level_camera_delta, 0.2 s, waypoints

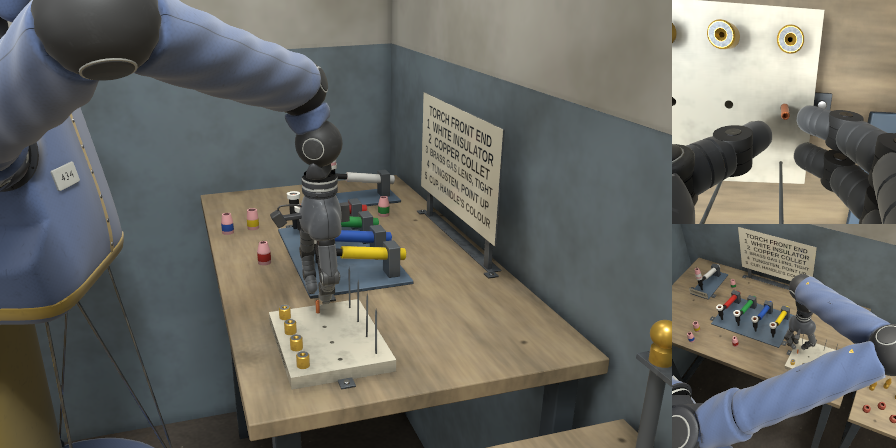R -37 537 1040, -1 100 2, -25 -3 97, 17, tips 0 -21 176, 15 19 178, -15 19 178. Base. Camera 611, -1 37 93, 100 2 0

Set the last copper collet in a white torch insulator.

R500516501500500500492t500504500i500494499m500496500 B500500500
